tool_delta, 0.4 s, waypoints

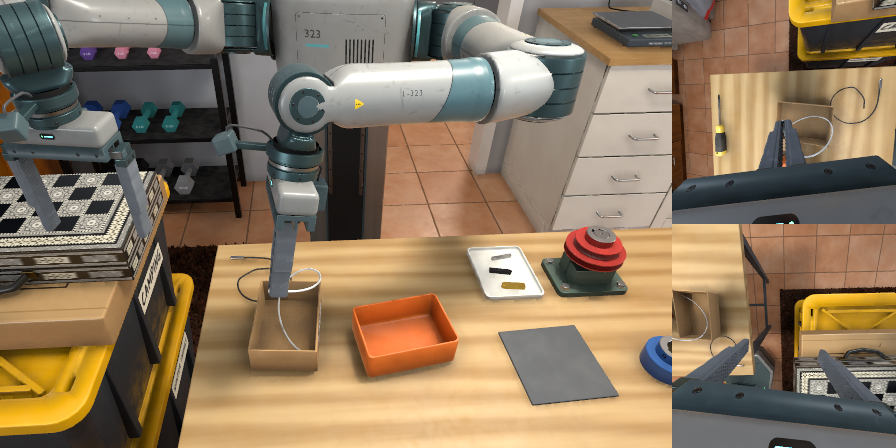R -342 428 541, 0 100 0, -99 0 11, 128. L -80 483 473, -16 96 -22, -22 18 96, 6. Camera 1475, 0 62 78, 100 0 0

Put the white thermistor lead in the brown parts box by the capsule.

R500500500500500500500 L501494564503515511499
